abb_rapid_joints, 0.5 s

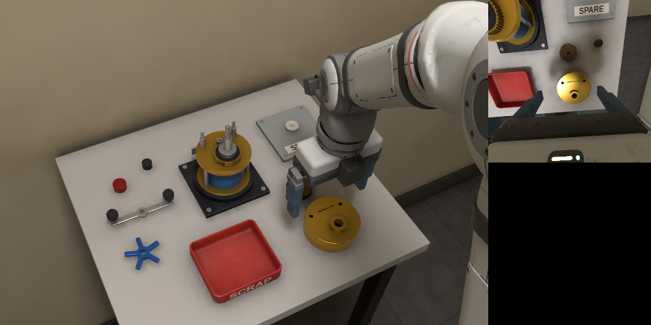R joints 17 18 118 0 43 -18, 485 -133 81, 1 0 -100, 2 -100 0, 107. Torso joints 368. Camera 92 220 763, 56 -30 -77, -44 -90 3
MoveAbsJ [17.4,18.3,118.2,0.0,43.1,-18.2], vmax, fine, tool0;
g_MoveTo 106.5;
Set_torso [368.0];

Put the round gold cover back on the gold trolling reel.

MoveAbsJ [19.0,19.5,120.8,-0.4,39.4,-19.6], vmax, fine, tool0;
